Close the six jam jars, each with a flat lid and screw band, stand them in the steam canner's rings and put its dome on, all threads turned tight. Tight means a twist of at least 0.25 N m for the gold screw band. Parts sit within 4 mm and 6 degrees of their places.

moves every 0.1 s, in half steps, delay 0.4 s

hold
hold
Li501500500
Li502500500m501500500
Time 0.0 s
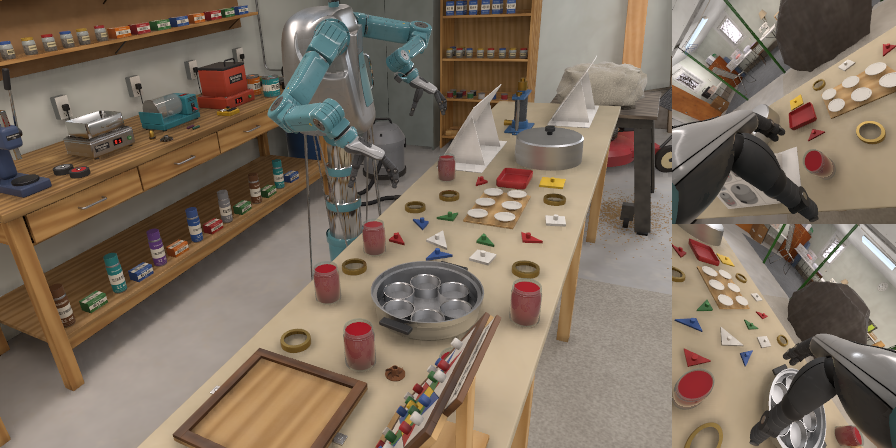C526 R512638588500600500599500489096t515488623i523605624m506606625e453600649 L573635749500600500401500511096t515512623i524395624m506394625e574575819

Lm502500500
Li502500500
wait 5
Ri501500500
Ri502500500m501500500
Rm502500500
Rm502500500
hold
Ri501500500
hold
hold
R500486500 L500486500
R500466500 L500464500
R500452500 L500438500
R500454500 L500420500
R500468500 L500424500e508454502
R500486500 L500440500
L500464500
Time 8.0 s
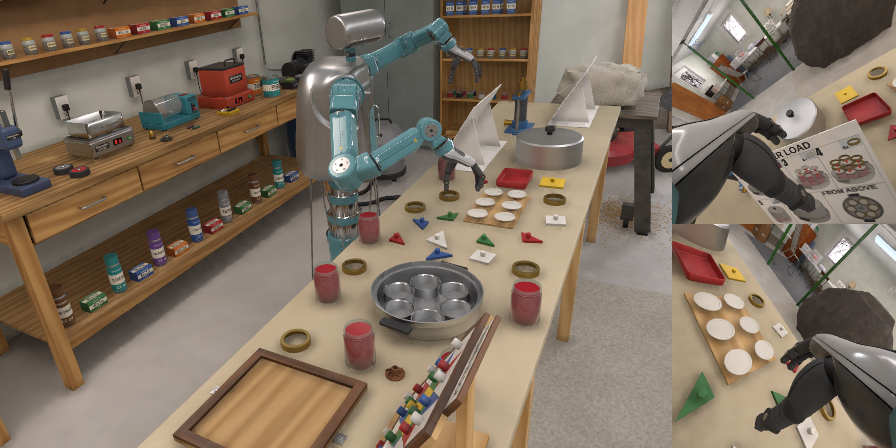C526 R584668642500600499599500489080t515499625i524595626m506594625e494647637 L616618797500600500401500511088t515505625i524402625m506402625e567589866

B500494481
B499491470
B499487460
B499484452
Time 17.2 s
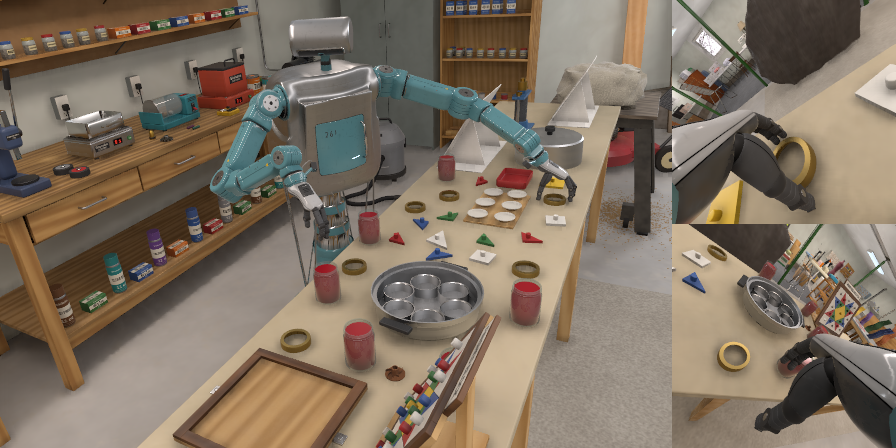C526 R469672592500600500551500414080t515499625i524595626m506594625e399654646 L673701680500600499403500524088t515505625i524402625m506402625e603626737

hold
hold
hold
hold
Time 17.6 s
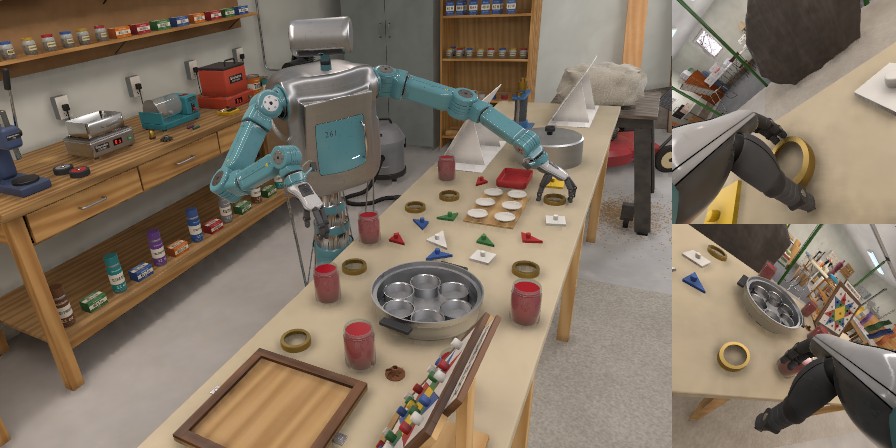C526 R469672592500600500551500414080t515499625i524595626m506594625e399654646 L673702680500600499403501524088t515505625i524402625m506402625e603627737

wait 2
L500498500t500498499i500504500m500503500
Lt500496499i500506500m500505500
Lt500496500i500506500m500505500
Lt500494500i500506500m500505500
Lt500493500i500506500m500505500
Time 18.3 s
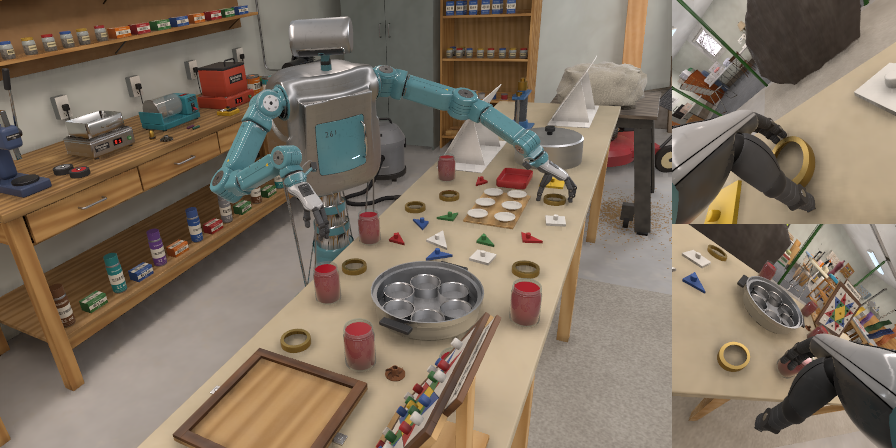C526 R469672592500600500551500414080t515499625i524595626m506594625e399654646 L673702680500600499403500524088t515505625i524402625m507401625e603627737

Lt500495500i500506500m500505500
Lt499495500i500506500m500505500
Lt499500500i500501500m500505500
Lm500505500
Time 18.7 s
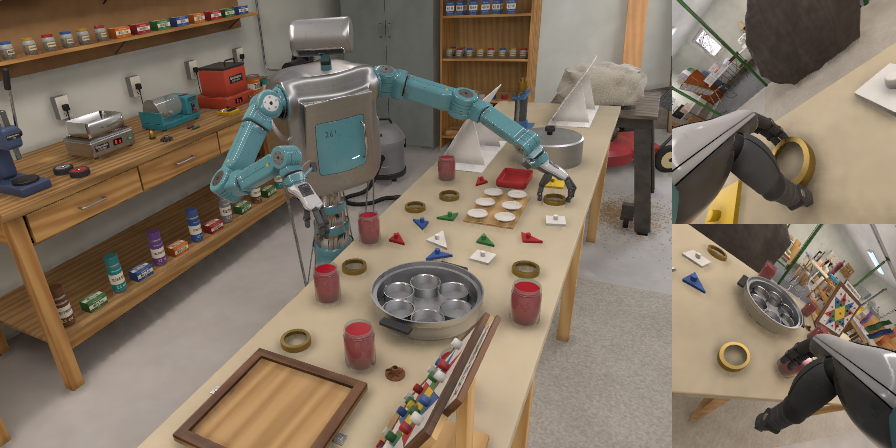C526 R469672592500600500551500414080t515499625i524595626m506594625e399654646 L673701680500600499403500524076t516499624i524410625m507407625e603627737

Lt501492501i500504501m500502500
Lt502477499i499511500m500508499
Lt502464496i499517499m499514498
Lt502463494i498518498m499516497
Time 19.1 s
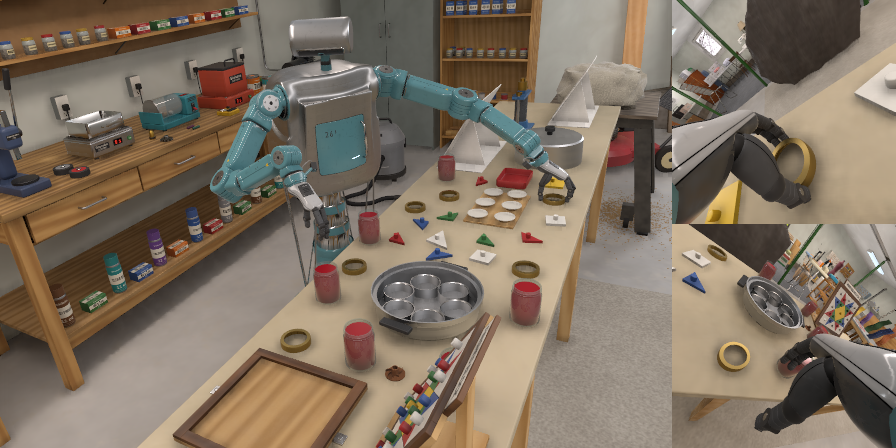C526 R469672592500600500551500414080t515499625i524595626m506594625e399654646 L673701680500600499403500524070t515497624i524413625m507412625e603627737

Li498519498m499517497
Lm500518497
Li499520498
hold
hold
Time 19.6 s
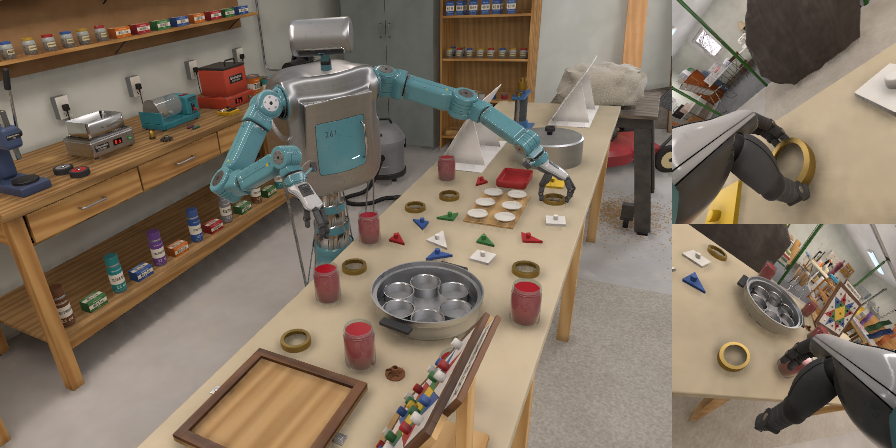C526 R469672592500600500551500414080t515499625i524595626m506594625e399654646 L673701680500600499403500524066t515494625i524414625m506413625e603627737

R516498488500494500500 L500478500
R537496476500486500500 L498456499
R558494464500480500500 L490438499
R569494455500474500500 L475432498500498500500
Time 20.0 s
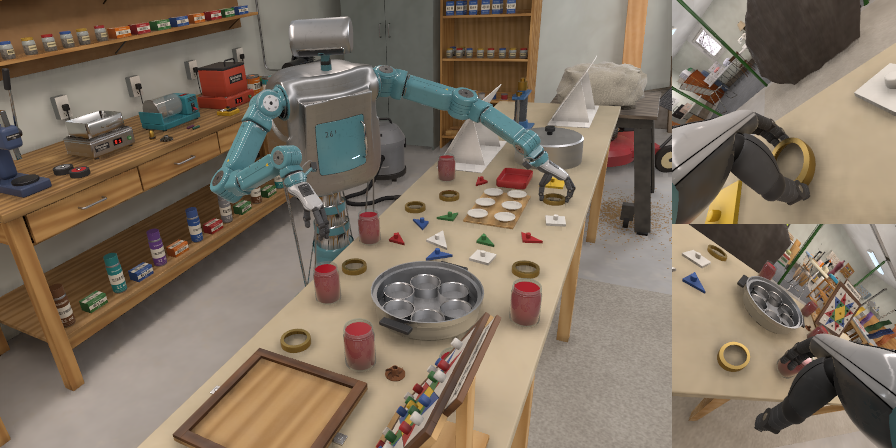C526 R469672592500600500551500414080t515499625i524595626m506594625e399654646 L673701680500600499403500524065t515494625i524414625m506413625e603627737

R578492447500470500500 L455424496500496500500
R583492445499470497500 L437422494502496501500
R585492445499470497500 L427420493502494501500
R582492446498468499500 L425420493501494503500e507462530
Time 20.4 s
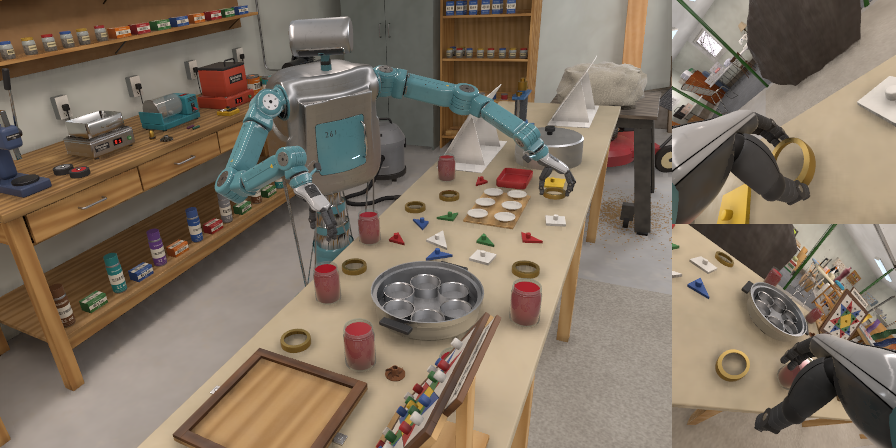C526 R476671588500600500559500419080t515499625i524595626m506594625e406653642 L672694680500600499403500524065t515494625i525414625m506413625e605623742

R577492449498470499500 L425420493501494503500
R572492454498474499500 L425420493501494503500
R556494463498480499500 L425418493501494503500
R537496476498486499500 L427420493501494503500
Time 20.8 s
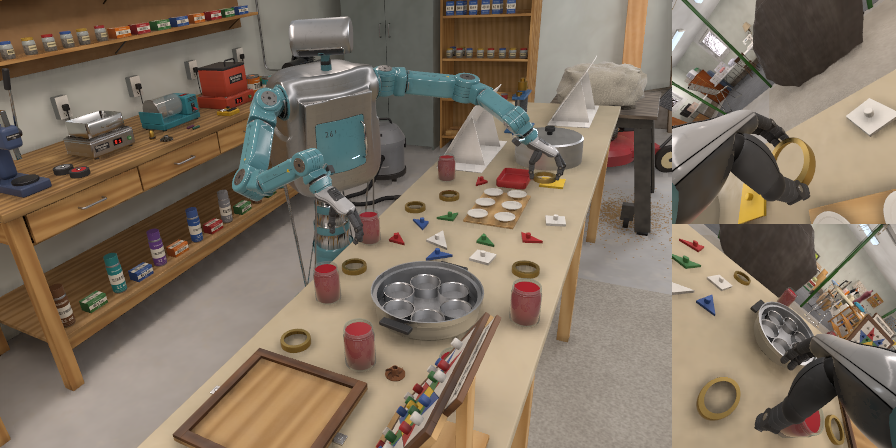C526 R495669575500600500576501436080t515499625i524595626m506594625e427646631 L658675679501600500402501520065t515494625i525414625m506413625e608613753

R519498487 L425420493
L423420490502496501500
L423418490502494501500e498466479
L425418491501494503500
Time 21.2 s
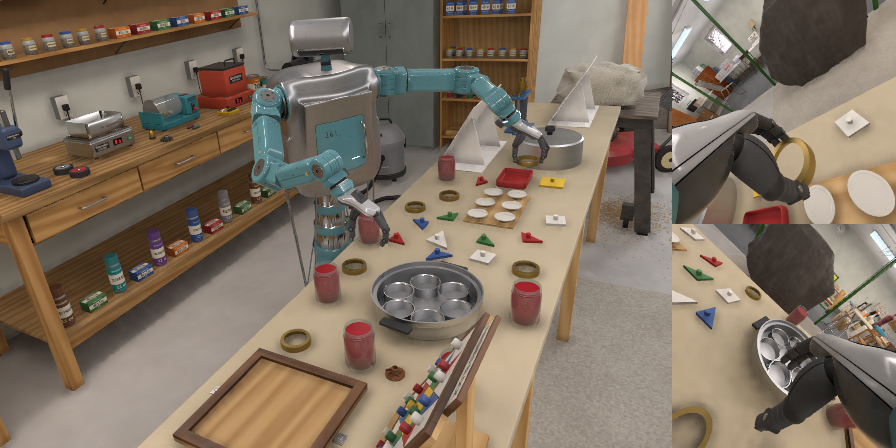C526 R507668567499600500586501449080t515499625i524595626m506594625e439639628 L645660678501600500401501517065t515494625i525414625m506413625e609609755

L425418491501494503500
L425422491501494503500e493458462
L427424491e490442465
Re500502500 L433428493502496501500e484430470
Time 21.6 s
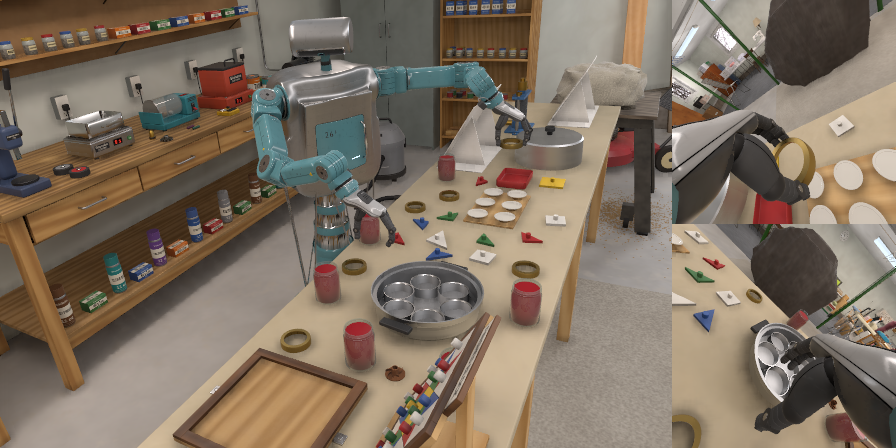C526 R509668565500600500587500451080t515499625i524595626m506594625e442636627 L629644676501600500401501513065t515494625i525414625m506413625e609603753

L447442496502496501500e485440476
L463460497e486452485
L482482496501498503500
L494494498
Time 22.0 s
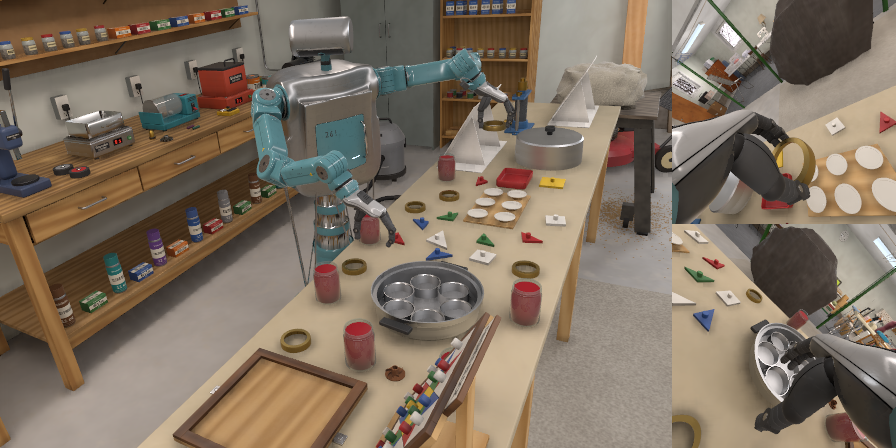C526 R509668565500600500587500451080t515499625i524595626m506594625e442636627 L614627675501600499400501509065t515494625i525414625m506413625e608594747

hold
hold
B499500503
B498500510
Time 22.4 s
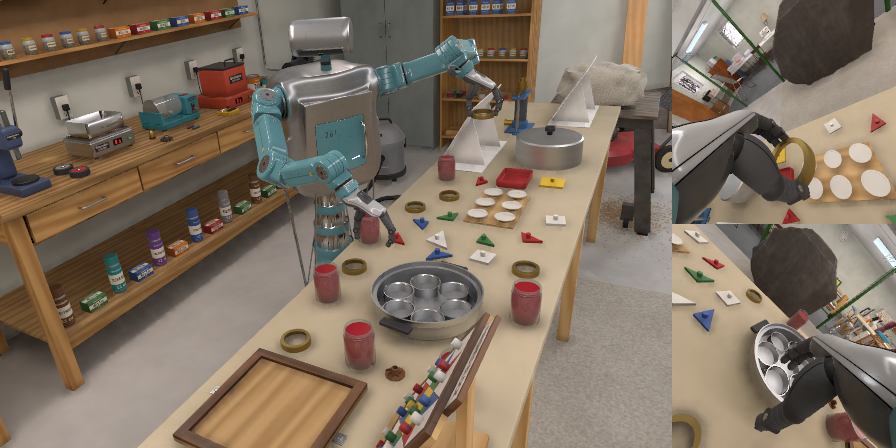C526 R509668565500600500587500451080t515499625i524595626m506594625e442637627 L606618674500600500400500507065t515494625i525414625m506413625e605584743

B496499521
B493499533
B491499544
Lt503464494i497520498 B489498553
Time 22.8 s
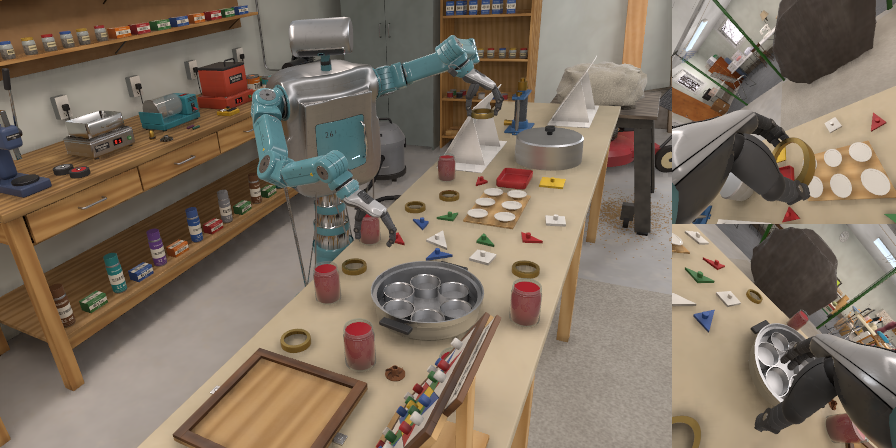C526 R510668566500600500588500452080t515499625i524595626m506594625e442637627 L606618675500600501400500506065t515494625i525414625m506413625e605584744

B488497561
B487497567
B486497572
B485497575
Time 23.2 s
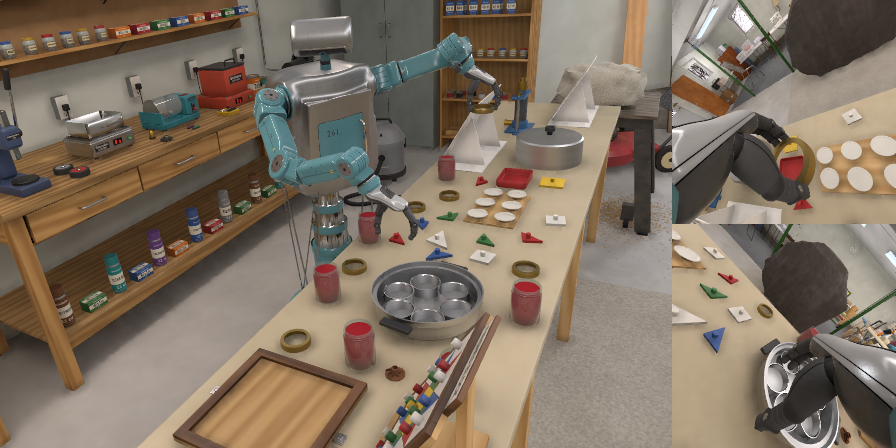C526 R527668573500600500592500462080t515499625i524595626m506594625e451637627 L610618693500600500400500495065t515494625i525414625m506413625e602584758

B484497577
B485497577
B485497575
B486497571
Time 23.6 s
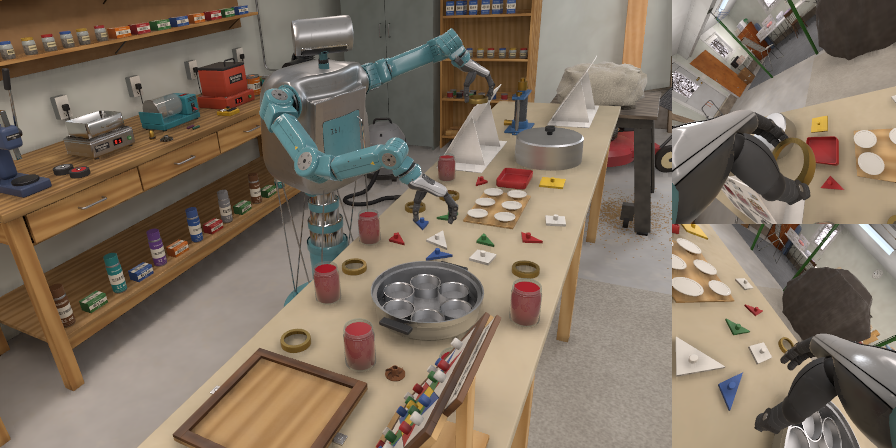C526 R557668593500600500598500482080t515499625i524595626m506594625e470636629 L613618727500600500403500474065t516494625i524414625m506413625e592584788

B487498565
B488498559
B490498551
B492498541
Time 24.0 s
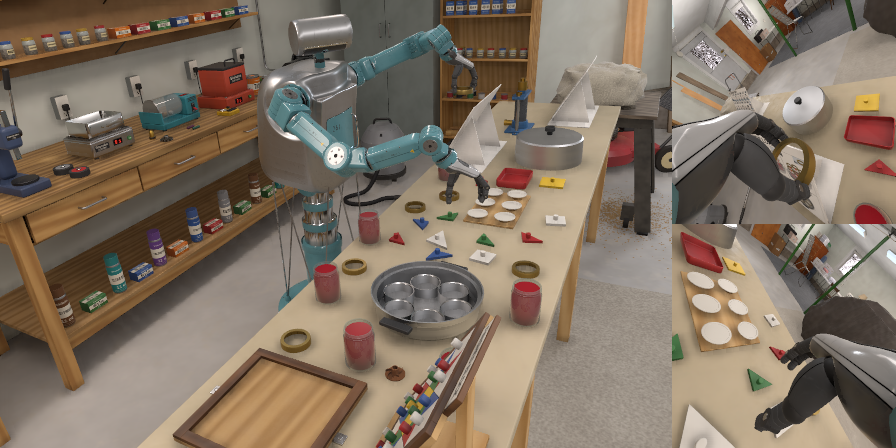C526 R584668621500600499600500505080t515499625i524595626m506594625e491636636 L607618765500600500412500453065t516494625i524414625m506413625e572584819

B494499530
B496500519
B498500508
hold
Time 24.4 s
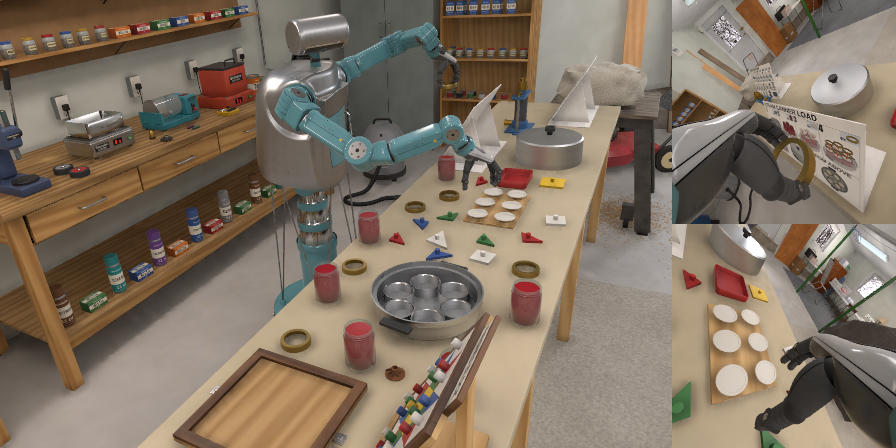C526 R599668646500600499597500522080t515499625i524595626m506594625e507636645 L597618791500600500421500438065t516494625i524414625m506413625e552584840

hold
Lt501464494m501517497
hold
hold
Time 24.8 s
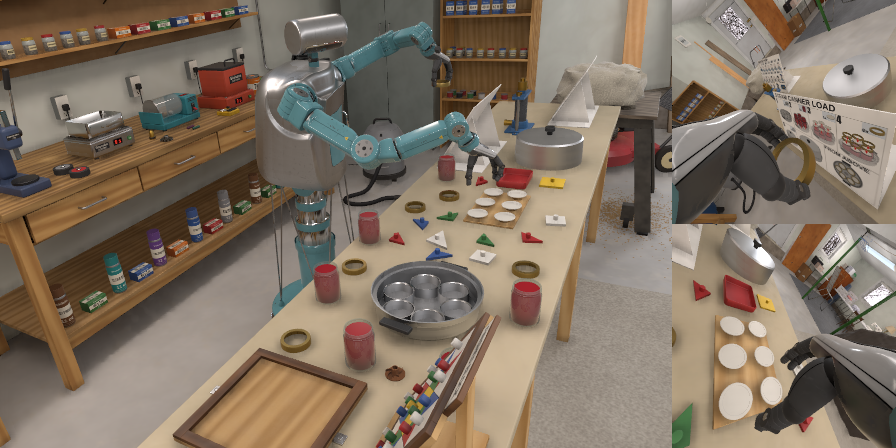C526 R603668653500600499596500527080t515499625i524595626m506594625e511637649 L594618798500600500425500434065t516494625i524414625m506413625e544584846

hold
R498518499
R496538499
R496558499
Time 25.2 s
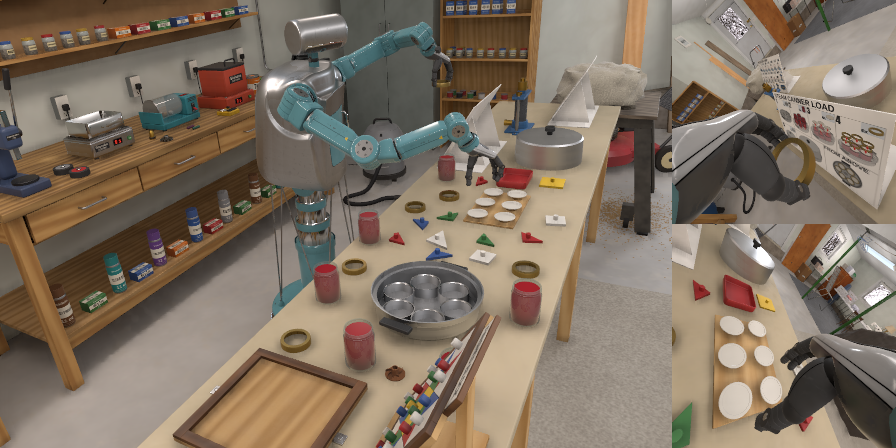C526 R603668653500600499596500527080t515499625i524595626m506594625e511637649 L594618798500600500425500434065t515494625i524414625m507413625e545584846

R496566499
R496568501502500501500
R497560501
R500548500
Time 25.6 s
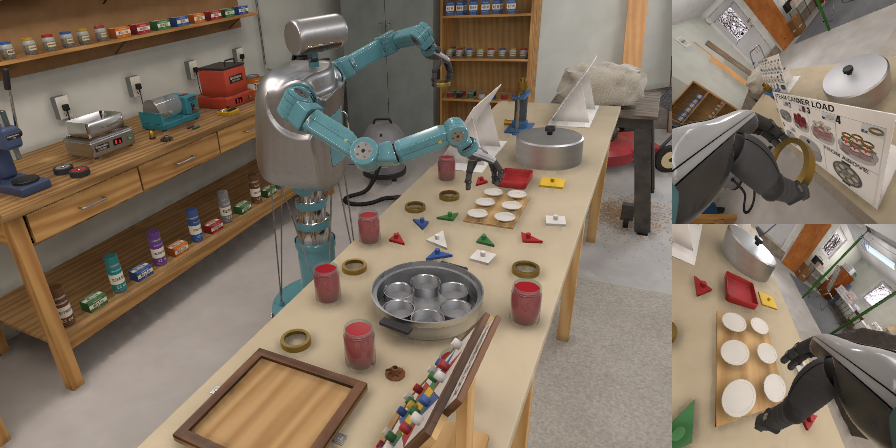C526 R602673653500600499596500527080t515499625i524595626m506594625e510638649 L594618798500600500425500434065t515494625i524414625m507413625e545584846

R500536500
R500520500
R500508500
hold
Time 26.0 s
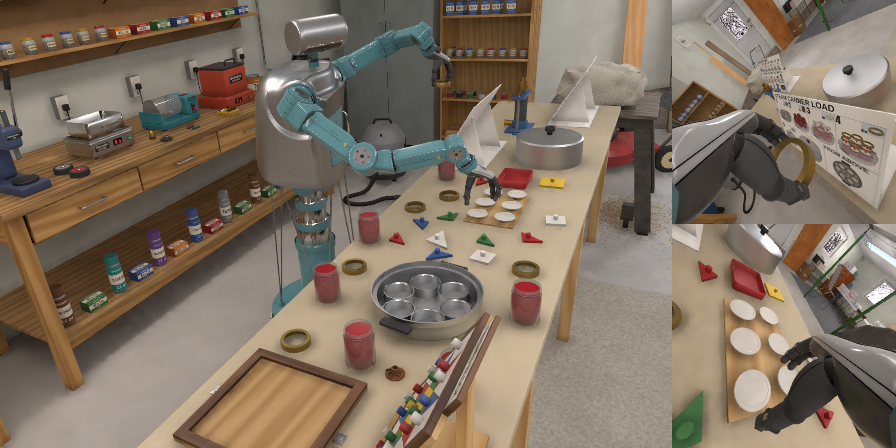C526 R602686653500600500596500527080t515499625i524595626m506594625e509643651 L594618798500600500425500434065t515494625i524414625m507413625e545584846

hold
hold
R494510511
R491518520
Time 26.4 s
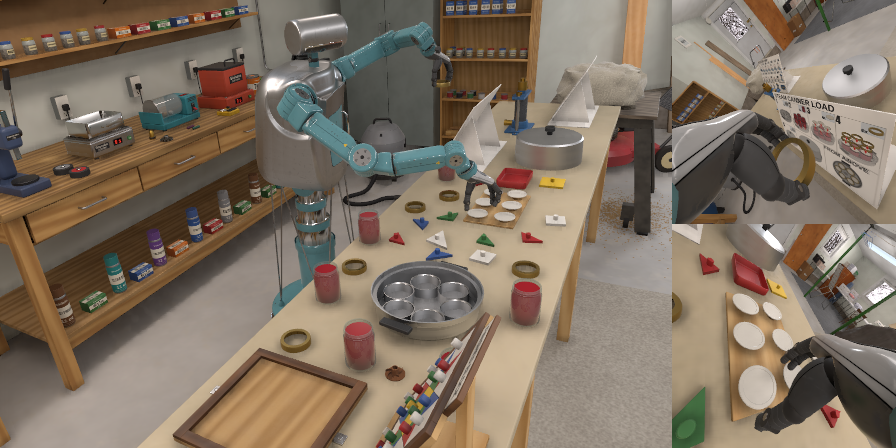C526 R602690653500600500596500527080t515499625i524595626m506594625e509644652 L594618798500600500425500434065t515494625i524414625m507413625e545584846

R492526518
R497526510
R499528504
R499524502
R500516500
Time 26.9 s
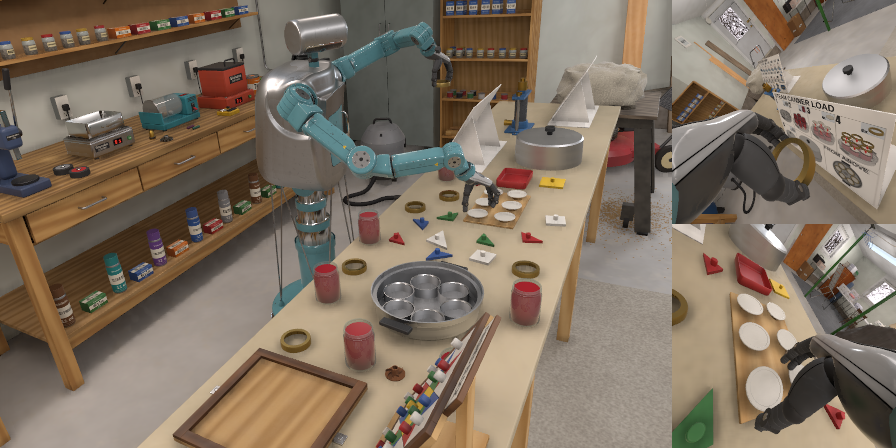C526 R601692655500600500596500527080t515499625i524595626m506594625e507646653 L594618798500600500425500434065t515494625i524414625m507413625e545584846

hold
hold
Rt500502500i500498500m500497500
Rt500504500i500496500m500495500
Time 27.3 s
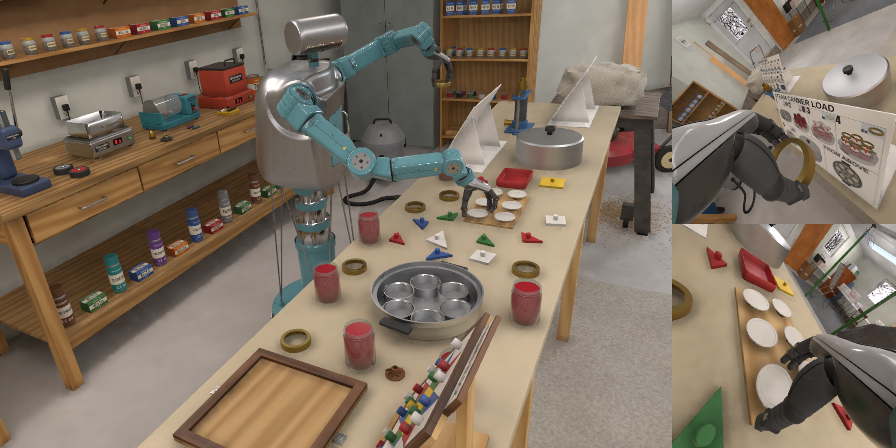C526 R600698656500600500596500527080t515499625i524595626m506594625e507648654 L594618798500600500425500434065t515494625i524414625m507413625e545584846

Ri500496500 Lt503464494m499517497
Rt500503500i500496500m500495500
Rt500503500i500496500m500495500
Rt500503500i500496500m500495500
Rt500503500i500496500m500495500
Rt500503500i500496500m500495500
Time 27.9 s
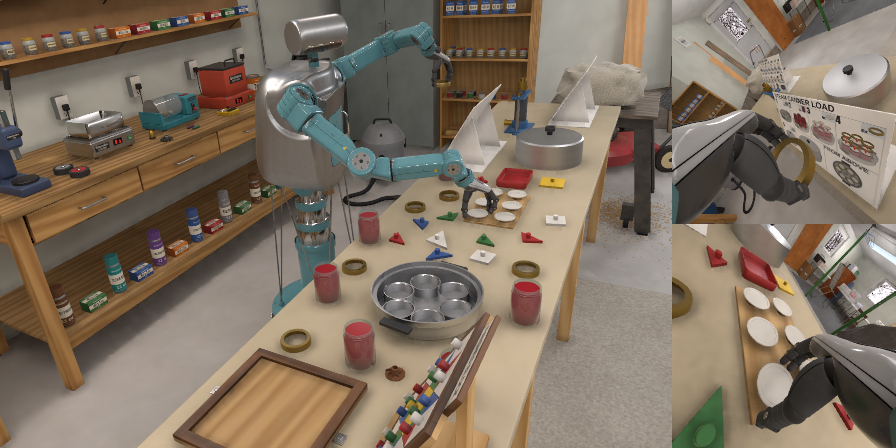C526 R600698656500600500596500527074t515502625i524592626m506590625e507648654 L594618798500600500425500434065t515494625i524414625m507413625e545584846

Rt500503500i500496500m500495500
Rt500499500i500496500m501500500
Ri500495500
Ri500501500m500499500
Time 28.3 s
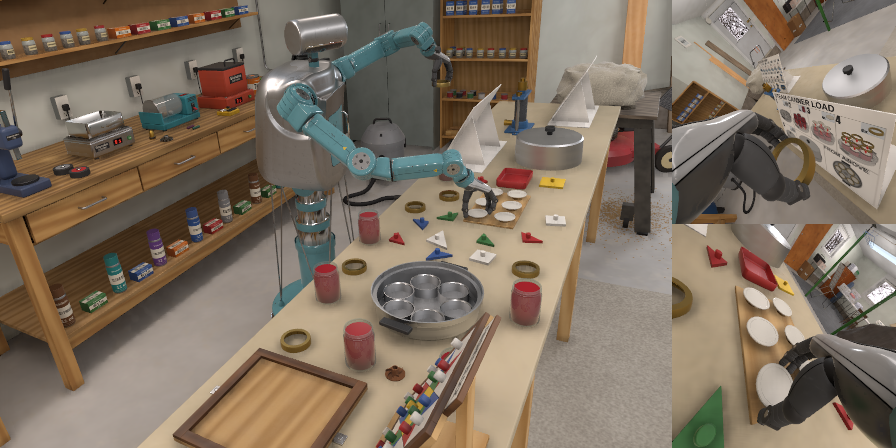C526 R600698656500600500596500527065t515506625i524587626m506584625e507648654 L594618798500600500425500434065t515494625i523414625m506413625e545584846

Rt500503500i500501500
hold
Rt500502500
Ri500499500m500498500
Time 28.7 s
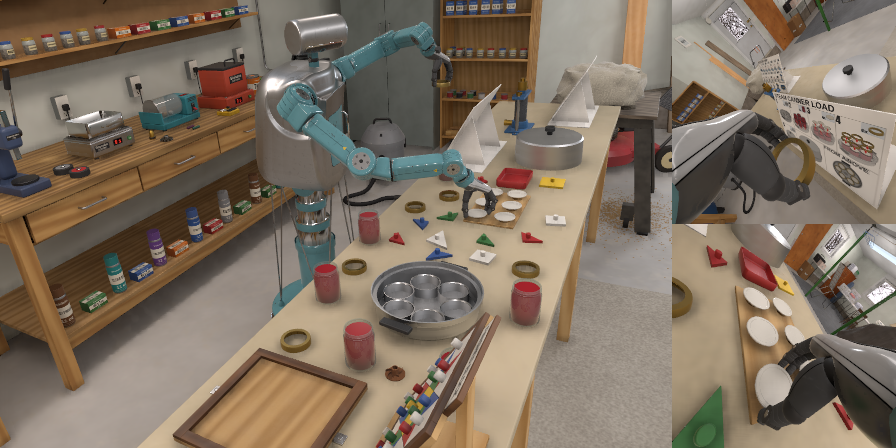C526 R600698656500600500596500527063t515505625i524583626m507583625e507648654 L594618798500600500425500434065t515494625i523414625m506413625e545584846

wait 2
R500478500
R499456504498498499500
R498444520498496499500
R495446542500494500500
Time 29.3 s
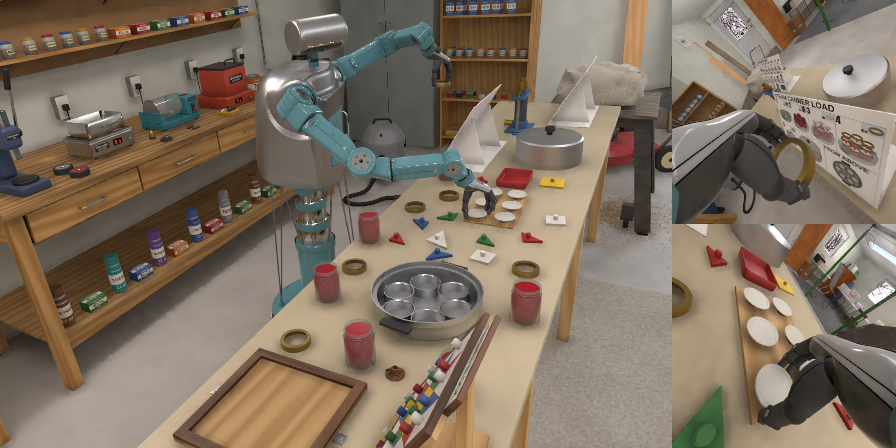C526 R600698656500600500596500527063t516505625i524584626m506582626e507648654 L594618798500600500425500434065t515494625i523414625m506413625e545584846

R493452569502490501500
R490462591500486500500
R490468604500484500500
R490468604500482500500
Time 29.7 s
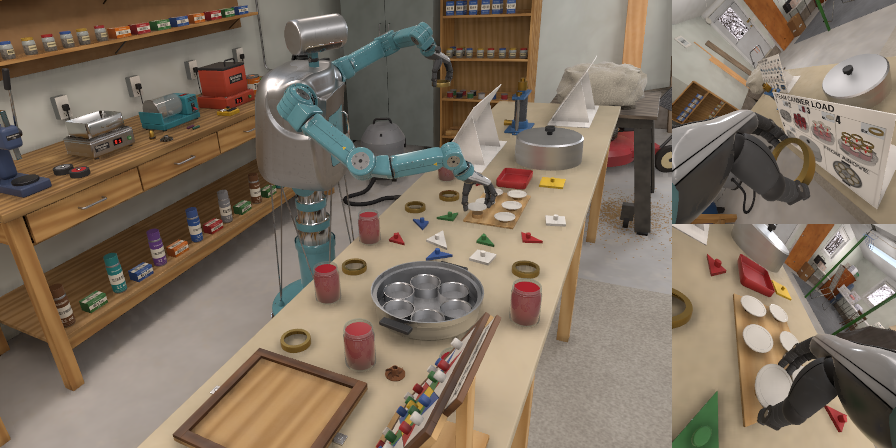C526 R600690657500600499596500528063t516505625i524584626m506582626e507647653 L594618798500600500425500434065t515494625i523414625m506413625e545584846

R490466604502482501500
R490466604502484501500 Lt501464494
R489468606500484500500
R489466606500482500500
